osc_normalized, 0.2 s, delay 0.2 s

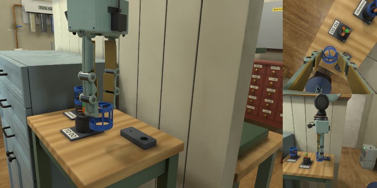R 878 265 119, 0 0 -100, 38 -92 0, 56. Camera 434 516 276, 74 -63 -25, -64 -77 4

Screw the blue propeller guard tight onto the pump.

[0.069, -0.008, 0.108, 0.002, -0.001, 0.220, 0.47]
